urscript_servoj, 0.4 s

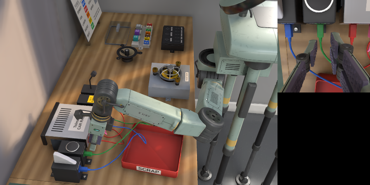R joints -88 98 67 83 85 100 2, 659 404 106, 24 2 -97, 0 -100 -2, 22. Torso joints 550. Base. Camera 418 1075 960, 9 -74 -66, -99 -12 0
servoj([-1.5306, 1.7166, 1.1641, 1.4467, 1.4813, 1.7415, 0.0403])
rq_move(208)
set_torso([0.550])
set_base([0.000, 0.000, 0.0000])

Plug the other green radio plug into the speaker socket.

servoj([-1.6845, 1.8815, 1.0476, 1.7481, 1.4103, 1.7100, -0.1566])
rq_move(106)
set_base([0.000, 0.000, -0.0005])
